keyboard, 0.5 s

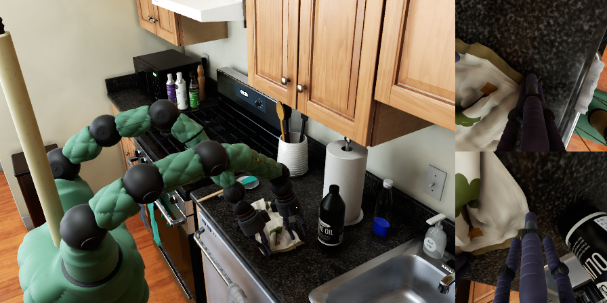R 198 982 1149, 29 95 -14, 81 -16 57, 39. L 85 1008 1087, 43 86 -27, -30 -14 -94, 4. Camera 1027, -3 49 87, 100 5 0

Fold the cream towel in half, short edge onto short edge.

R> a3 f22 s11 k1 e1 l1 L> d1 i2 q1 l2 x4
